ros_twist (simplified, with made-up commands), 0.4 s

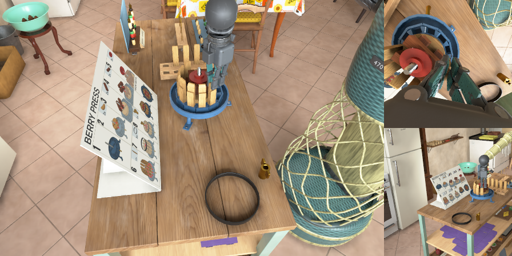R 631 -188 168, 1 0 -100, -31 95 0, 8. Base. Camera 908 414 726, -19 -61 -77, -95 32 -1

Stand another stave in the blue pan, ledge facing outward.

twist: {linear: {x: 0.001, y: -0.002, z: 0.000}, angular: {x: -0.01, y: 0.00, z: 0.00}}
gripper: {position: 0.023}
cmd_vel: {linear: {x: 0.000, y: 0.000}, angular: {z: 0.000}}
